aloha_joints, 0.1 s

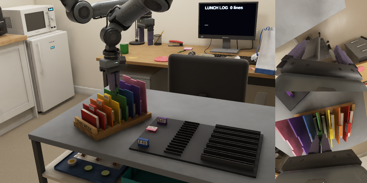R joints 54 5 -109 92 -69 -37 70, 247 22 994, 0 0 -100, -96 -27 0, 11. L joints 23 4 10 75 0 -98 -11, 555 350 1088, 0 0 -100, 0 100 0, 94. Torso joints 731. Base. Camera -128 -1056 1410, 38 85 -36, 91 -42 -4
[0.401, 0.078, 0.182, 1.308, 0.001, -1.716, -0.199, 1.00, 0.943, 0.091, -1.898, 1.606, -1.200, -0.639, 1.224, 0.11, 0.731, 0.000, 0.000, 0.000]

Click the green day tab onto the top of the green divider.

[0.401, 0.078, 0.182, 1.308, 0.001, -1.716, -0.199, 1.00, 0.936, 0.091, -1.903, 1.592, -1.184, -0.641, 1.207, 0.00, 0.731, 0.000, 0.000, 0.000]
